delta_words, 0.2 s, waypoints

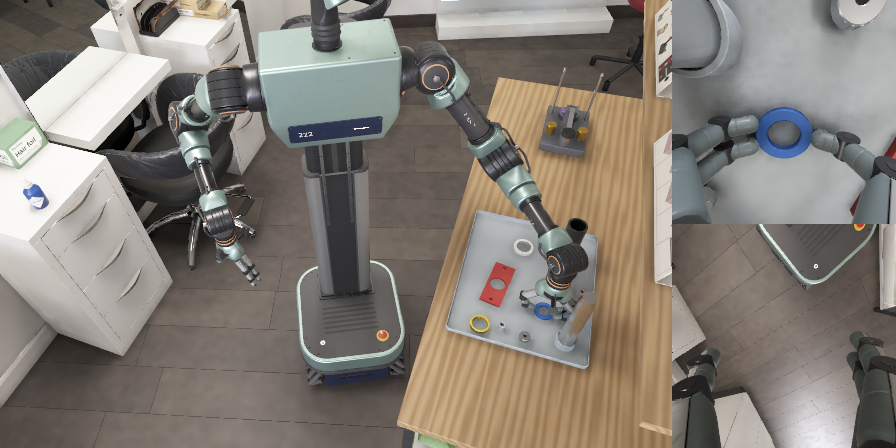R -386 1313 934, 0 100 0, 83 0 -56, 126, tips 0 -75 146, 12 74 147, -12 74 147. L 486 1284 736, 0 100 0, -94 0 35, 46, tips 0 33 130, 12 -31 131, -12 -31 131. Base. Camera 2129, -5 77 64, 100 6 0

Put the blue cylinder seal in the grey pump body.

R right 1 near 1 tipaway 0t500500500i500500500m500500500 L right 1 up 2 tipaway 0 close 15t500495500i500503498m500503498 B500500500
